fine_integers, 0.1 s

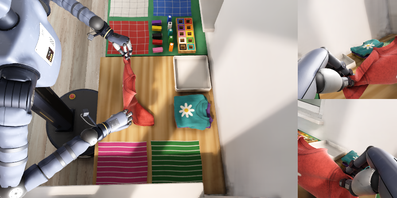R 397 -175 920, 30 52 -80, 85 23 47, 0, tips 16 39 125, 22 53 126, 4 51 125, -12 47 122, -28 48 110. L 397 131 921, 30 -52 -80, -85 23 -47, 0, tips 14 -43 125, 23 -52 126, 3 -51 127, -13 -47 122, -28 -49 109. Base. Camera 487 -534 1985, 2 37 -93, 100 -3 1
39729,-17468,91991,-16604,-24234,-9746,0,1565,3925,12490,2213,5302,12649,447,5145,12540,-1213,4704,12204,-2794,4842,10955,39720,13079,92083,16569,-24269,9799,0,1414,-4311,12534,2301,-5154,12610,256,-5140,12684,-1260,-4672,12188,-2761,-4917,10927,0,0,0

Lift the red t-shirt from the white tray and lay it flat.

39871,-17529,91977,-16594,-24243,-9697,0,1921,7397,10727,1892,3081,11579,479,4256,12054,-1214,4700,12205,-2786,4839,10955,39895,13149,92067,16588,-24268,9739,0,1972,-7954,10706,1842,-3071,11634,504,-3862,11960,-1259,-4662,12185,-2747,-4995,10926,-8,0,0
